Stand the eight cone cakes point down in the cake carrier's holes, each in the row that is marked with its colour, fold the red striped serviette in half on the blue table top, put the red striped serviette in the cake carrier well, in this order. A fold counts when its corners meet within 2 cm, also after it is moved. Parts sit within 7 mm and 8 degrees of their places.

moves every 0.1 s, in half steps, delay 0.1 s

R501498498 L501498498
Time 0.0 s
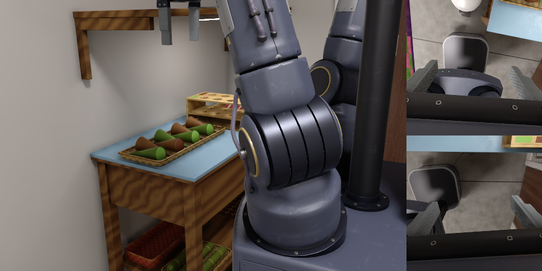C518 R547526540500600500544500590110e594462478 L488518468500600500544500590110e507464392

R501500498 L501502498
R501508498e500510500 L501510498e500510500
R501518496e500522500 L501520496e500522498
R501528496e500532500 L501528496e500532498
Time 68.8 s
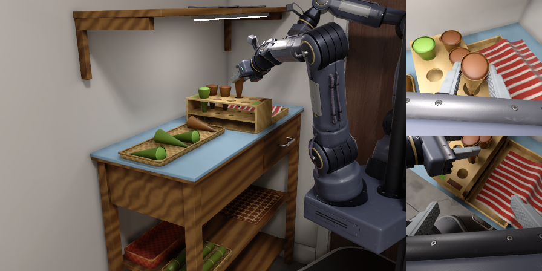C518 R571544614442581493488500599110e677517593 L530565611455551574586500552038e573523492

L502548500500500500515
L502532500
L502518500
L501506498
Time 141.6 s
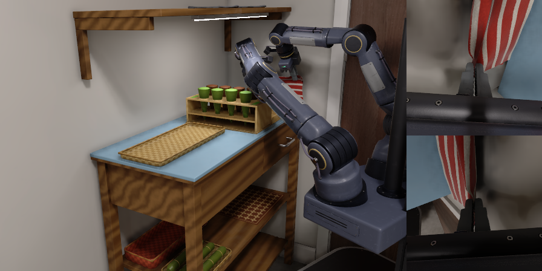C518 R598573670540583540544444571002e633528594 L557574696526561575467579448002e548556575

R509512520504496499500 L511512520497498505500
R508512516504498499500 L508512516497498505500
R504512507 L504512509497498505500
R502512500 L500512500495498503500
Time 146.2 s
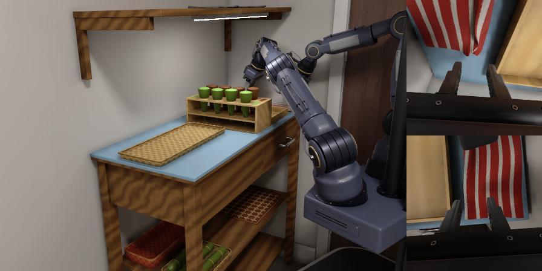C518 R585590650462587531553493585038e671517592 L544591676466589528447507415038e566551582

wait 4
R501520496499502502500 L503512495
R502542493497502503500 L505526495498502500500
R502550491497502503500 L504540493497502503500
R500546492 L505546495497502503500
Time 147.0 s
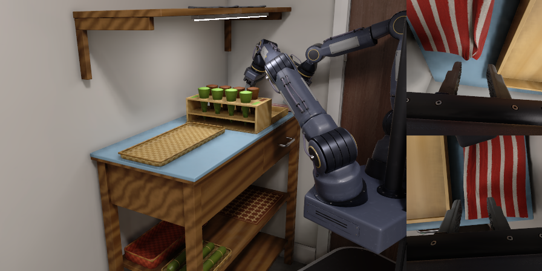C518 R585595650461587530554495584038e670517593 L544594676466590528447506416038e565550582

R501536496498502500500 L503540495
R501522498 L501528496
R501508498 L501516496
R501504498500500500495 L501510498500500500495
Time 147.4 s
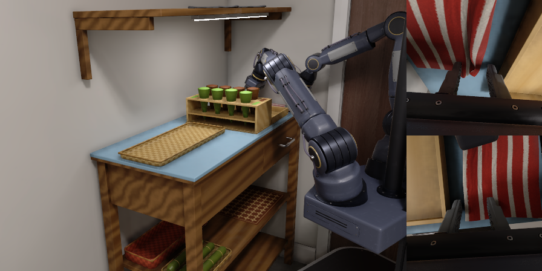C518 R585603649461587529555496584038e667517594 L545602675465590527446504416038e563550581

R502504500 L502506501
R502504501500500498489 L503504503500500500489
R505504505 L506504507
R505504503502500500493 L505504505501502498496
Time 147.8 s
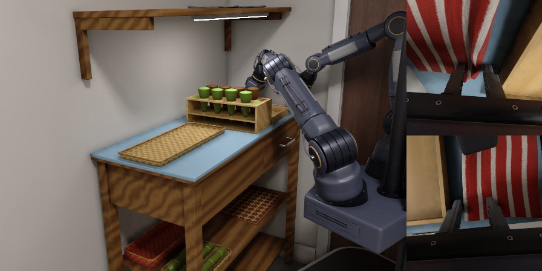C518 R585603650461587530555496584030e667517594 L545603675464590527446504416027e564551581

R505504503502500500500 L505504505
R505504503500500498495 L505504503501500498495
R505504505500500498500 L505504505
R505504505501500498494 L505504505502500500495
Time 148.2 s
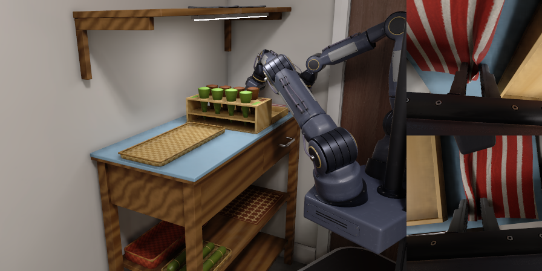C518 R586603651461587530554495584018e667517594 L546603677466590528446506416017e564551582

R505504505503500497500 L506504507
R508504506503500497493 L505504505503500497494e492508502
R508502508505500495493e489500488 L506504507505500495494
R508502508509502494495e484500485 L505504505507500494500
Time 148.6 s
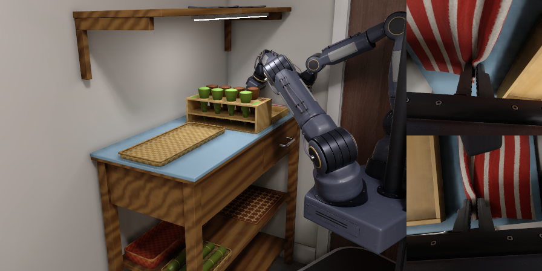C518 R586603651462587532554493584010e667517593 L547603678466589530446508416004e563552582

R505502505507502494495
R505502503501500498495 L502502501
R505496503 L502498501
R505490503 L502490501
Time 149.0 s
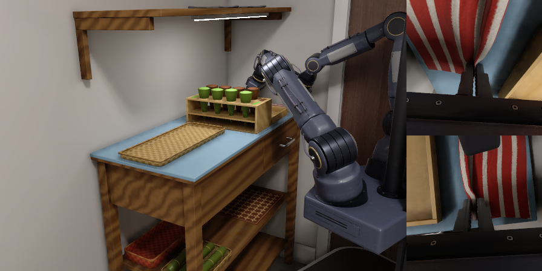C518 R587603652465587535554488584009e666517592 L547603678468589533446512417003e562551581

R502482500 L502482500
R501478498 L501478498
R501484498 L501484498
L501494498500500500495
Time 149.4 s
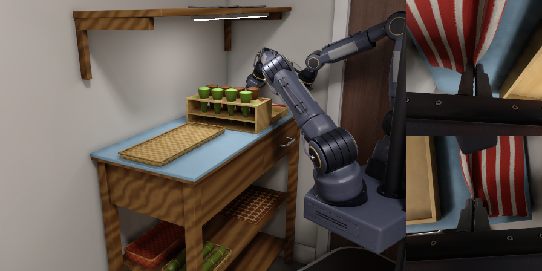C518 R587600653465587535554488584002e667517592 L547600679469589533446512417003e563551581

hold
hold
hold
hold
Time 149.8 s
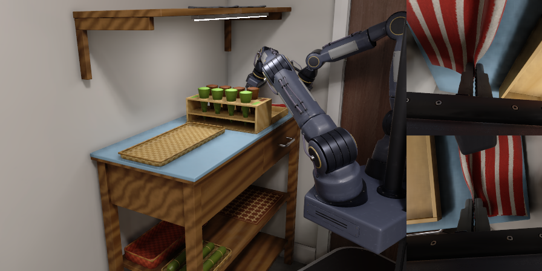C518 R587599653465587535554488584002e668517592 L547600679469589533446512417002e563551581

hold
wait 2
R500486498503500497500 L500486498505500497500
R497470497509500496500 L498470499513500493500
R492448494515500492500 L492446494519500487500
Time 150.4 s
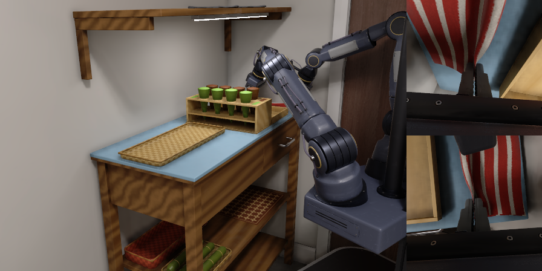C518 R587597653466587536553486583002e668517591 L547598679470589535446515417002e563551581

R490432494516500490500 L487430491525500484500
R481424490516500490500 L480422486527500483500
R472426486516500490500 L471426483525500484500
R458442480511498493500 L457442476518498489500
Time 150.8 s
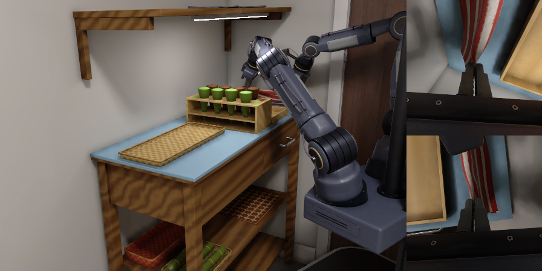C518 R584583651472584546552473581002e668517587 L544583677480584550449535421002e557544571

R447462470502498500500 L445460468
R444484458493498504500 L441484455497498503500
R446504448486498510500e468504489 L445504444485498508500
R451520438479498514500 L451520436479498514500
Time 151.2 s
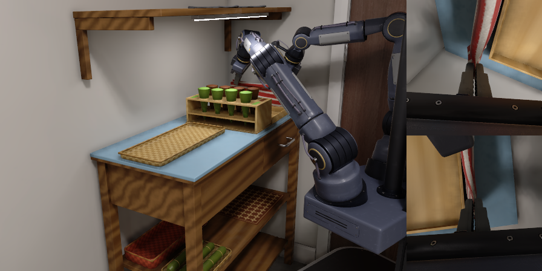C518 R573577644471585545551474582002e661517584 L532577669481583552451538422002e551541562

R459530434475498516500 L459530434473498517500
R467538440472500519500 L466538438470498520500
R470542448468500520500 L468540448466498521500
R477544456468500520500 L475544457464500519500
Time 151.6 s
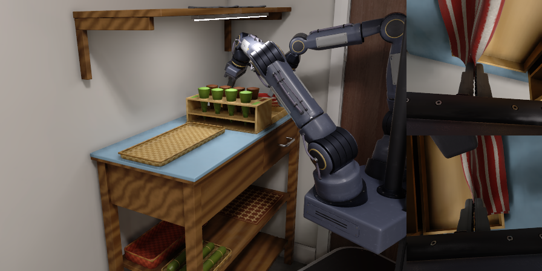C518 R564584631460587528552496585002e658518584 L523584656469588535449515416002e550538557

R481544464470500520500 L481546464463500517500
R482542468473498517500 L484544469463498517500
R484542471473500517500 L485544473461498518500
R488538478479500516500 L488536478467498515500
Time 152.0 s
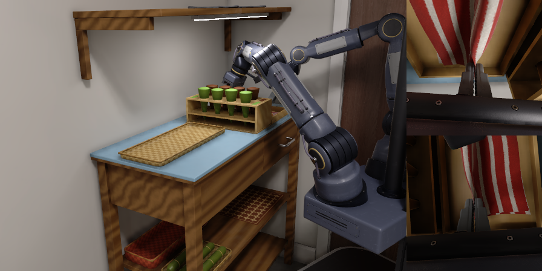C518 R559594623449585509551522583002e658518589 L518594648457590510449485415002e552541563

R493532481484500512500 L491530480472498513500
R495522487489500507500 L494522485482498509500
R498512492495500503500 L496512493491498504500
R499506496 L499506496496500501500
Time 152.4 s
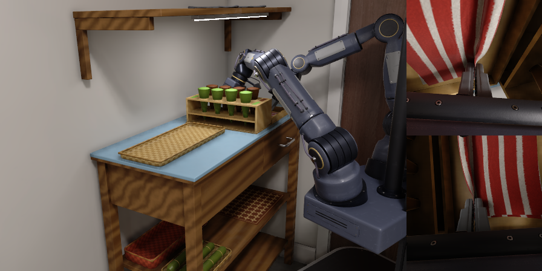C518 R557600620443582501549534580002e658519594 L516600645450587494452467419002e554545571

R501502496
hold
hold
R502500500500500500524 L502498500500500500524
R502498501 L502496501
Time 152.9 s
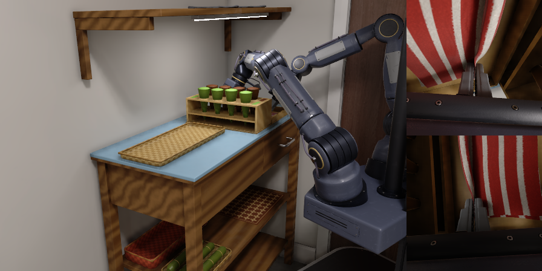C518 R557600620442581500549535580002e658519595 L516601645450586492452465420002e555546571

L502496501
R504496501 L502494501
R509496502500500498500 L504492501
R511492501 L509490502
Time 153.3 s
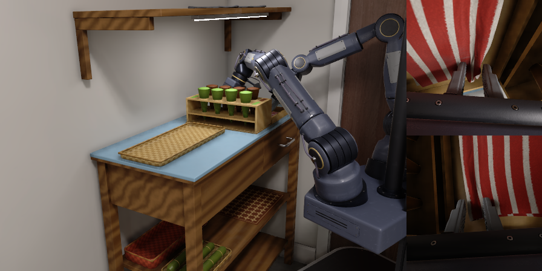C518 R557599620441581500549535580026e658519595 L516600645450586492452465420026e555546572

R518478500 L515476502
R529462499 L523460500502500500500
R541448500503498495500 L529452501508500498500e506488492
R552440501507498488500 L530448503515500494500e501482479
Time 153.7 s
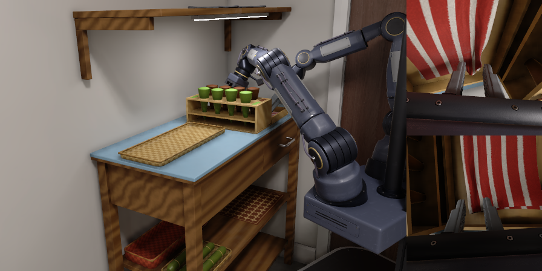C518 R562594621442582500549535580026e663518594 L520594646450587493452466419026e557545572

R558436502514498480500 L525452502525502492500e492470461
R561438503517498477534 L525456502536502487534
R549452504516498480500 L523462502540502486500
R532468504511498485500 L519464501540502486500
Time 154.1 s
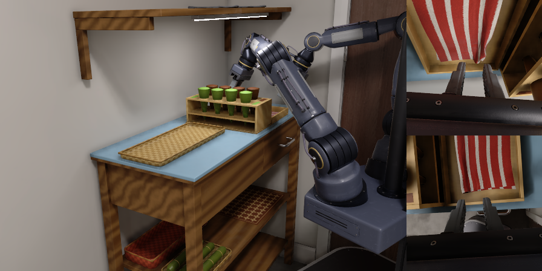C518 R574581621454588507551520583027e674517591 L526584647457589513449487415026e555539563

R515484502506498490500 L515474500530502488500
L508482500521502493500
L506492500
hold
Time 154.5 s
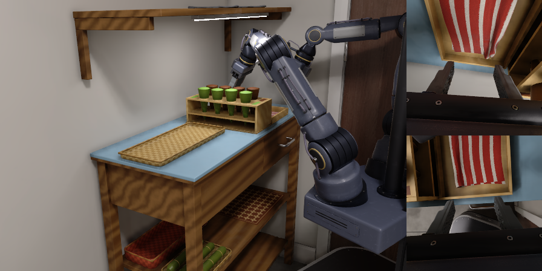C518 R577578622459591510552514585060e675517591 L528579647463588531448508415060e553533551

R501498498 L502498500
hold
hold
hold
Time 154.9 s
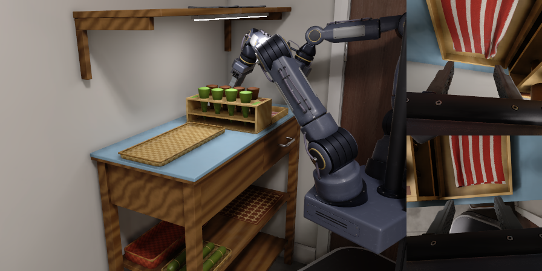C518 R577578622459591510552514585060e675517591 L528579647463588531448508415060e553533551

hold
hold
hold
hold
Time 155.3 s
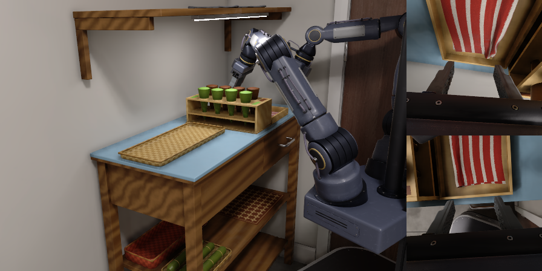C518 R577578622459591510552514585060e675517591 L528579647463588531448508415060e553533551

done
